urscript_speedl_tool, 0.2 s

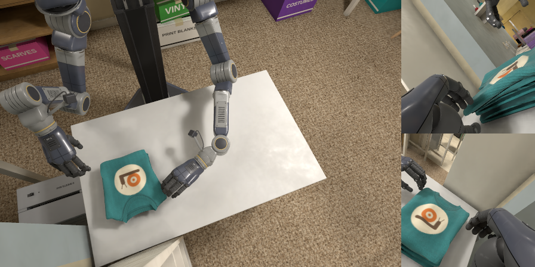R -344 735 212, 14 99 -1, 42 -7 -90, 70, tips 15 5 124, 21 89 125, 4 89 125, -13 90 122, -27 88 110. L -77 864 147, -54 71 -45, 54 71 46, 32, tips 15 -24 125, 21 -70 125, 4 -71 125, -12 -71 122, -28 -73 109. Base. Camera 922, 4 92 38, 100 -4 0

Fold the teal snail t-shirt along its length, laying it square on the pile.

speedl(in_tool([0.000, 0.000, 0.000, 0.00, 0.00, 0.00]), a=5) # right
rq_move(69) # right
set_thumb([0.000, 0.000, 0.000]) # right
set_index([0.000, 0.000, 0.000]) # right
set_middle([0.000, 0.000, 0.000]) # right
set_ring([0.000, 0.000, 0.000]) # right
set_little([0.000, 0.000, 0.000]) # right
speedl(in_tool([0.001, -0.004, 0.004, 0.00, 0.00, 0.00]), a=5) # left
rq_move(170) # left
set_thumb([0.000, 0.000, 0.000]) # left
set_index([0.000, 0.000, 0.000]) # left
set_middle([0.000, 0.000, 0.000]) # left
set_ring([0.000, 0.000, 0.000]) # left
set_little([0.000, 0.000, 0.000]) # left
set_base([0.000, 0.000, 0.00])
